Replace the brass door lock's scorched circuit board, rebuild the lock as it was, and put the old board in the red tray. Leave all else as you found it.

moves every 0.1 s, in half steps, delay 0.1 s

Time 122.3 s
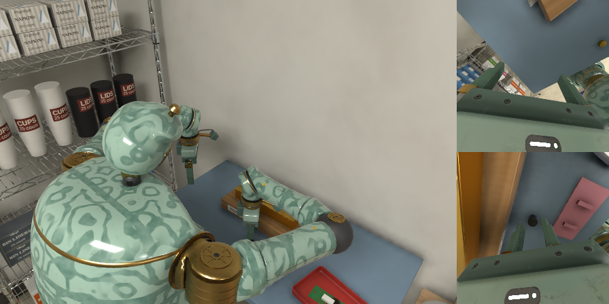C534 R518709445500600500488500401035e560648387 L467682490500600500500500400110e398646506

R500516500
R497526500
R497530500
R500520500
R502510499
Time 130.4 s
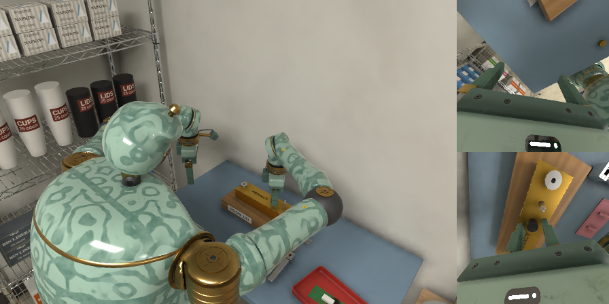C534 R539693467500600500487500401036e555636396 L467681489500600500500500400110e398646506

R500466497499494498500
R499452486500486497500
R500456467500478497500
R504472444499470496500
R507494421499462493500
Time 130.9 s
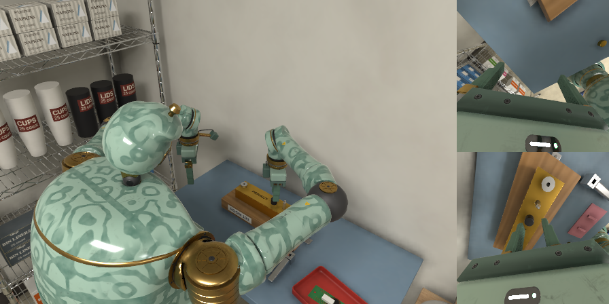C534 R539685464502600500498501400036e557631394 L467682490500600500500500400110e398646506

R506514407501456492500
R507528404502454493500
R507538404501454494500
R505546408501454494500
R504550411502454493500
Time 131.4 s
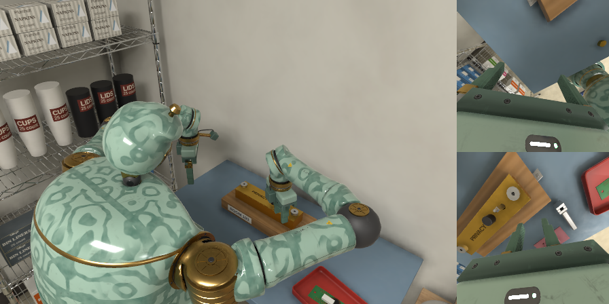C534 R541691437509599505542501409036e569631368 L467682489500600500500500400110e398646506

R504554414504454492500
R502554428504460495500
R501550446503466498500
R500536467502476499500
R500514487
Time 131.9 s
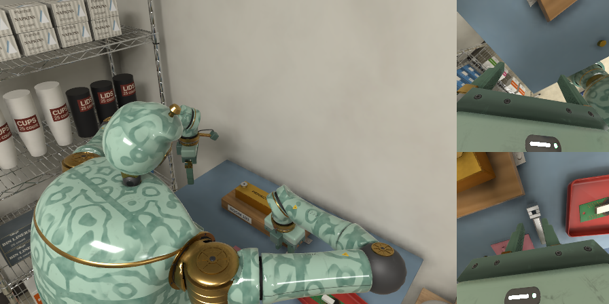C534 R542705418511599512572501431036e571637350 L467681489500600500500500400110e398646506

R500502497
hold
hold
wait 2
R498500501
hold
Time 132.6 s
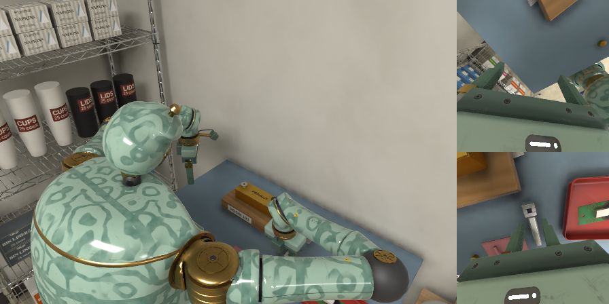C534 R542706418511599512574500432036e571637350 L467682489500600500500500400110e398646506

R500500500
hold
hold
R500506500
R498516501502498499500
R498522501
